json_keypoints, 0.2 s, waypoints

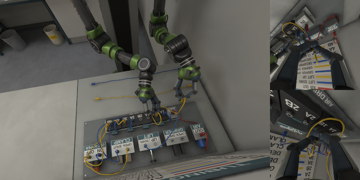R 619 80 86, 66 25 -71, -58 76 -28, 0, tips 0 -4 142, 12 -1 143, -12 13 147. L 597 218 165, 66 -23 -72, 56 79 25, 0, tips 0 4 142, 12 0 143, -12 -14 147. Base. Camera 813 -20 707, -48 4 -87, 17 98 -5
{"right": {"points": [539.5, 50.2, 171.3, 624.6, 72.2, 89.0, 612.9, 87.5, 83.4], "thumb": [0.0, -4.3, 142.5], "index": [11.5, -0.8, 143.2], "middle": [-11.5, 12.9, 147.4]}, "left": {"points": [518.2, 245.4, 251.3, 602.4, 225.7, 167.6, 591.3, 209.9, 162.5], "thumb": [0.0, 3.6, 142.4], "index": [11.5, 0.0, 143.4], "middle": [-11.5, -13.6, 147.4]}, "base": [0.0, 0.0, 0.000]}

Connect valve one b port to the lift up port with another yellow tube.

{"right": {"points": [539.6, 50.1, 163.4, 624.8, 72.1, 81.2, 613.1, 87.3, 75.6], "thumb": [0.0, 7.5, 136.7], "index": [11.5, -6.6, 140.2], "middle": [-11.5, -4.7, 140.1]}, "left": {"thumb": [0.0, -8.0, 136.7], "index": [11.5, 5.9, 140.2], "middle": [-11.5, 4.4, 140.0]}, "base": [0.1, 0.0, 0.000]}
